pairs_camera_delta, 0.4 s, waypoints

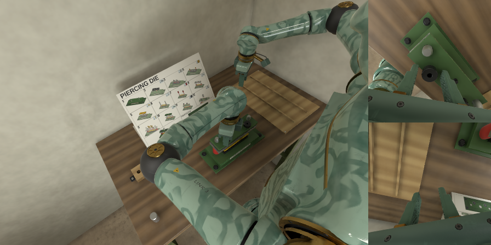R 271 -193 897, 12 60 79, -48 73 -48, 35. L 167 58 747, 12 60 79, 35 -77 54, 43. Base. Camera 779, -12 -60 -79

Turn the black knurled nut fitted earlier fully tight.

R: position x=+0 y=+0 z=+0 | L: position x=+0 y=+0 z=+1 rotation rx=+0.0 ry=-0.2 rz=+0.1 grip=-43 | base forward=+0 left=+0 turn_left=+0.0
